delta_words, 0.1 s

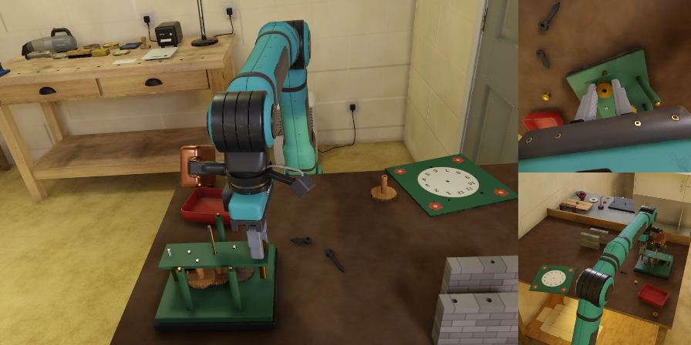R -45 449 522, 0 100 0, -18 0 -98, 24. Base. Camera 1453, -5 51 86, 99 10 0

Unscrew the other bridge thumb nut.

R up 1 ccw 35 close 10 B500500500
